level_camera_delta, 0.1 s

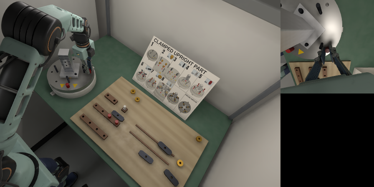R -212 717 617, 0 100 0, 42 -1 91, 17. Base. Camera 821, 10 83 55, 99 -12 0

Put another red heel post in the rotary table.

R500500500500500500516
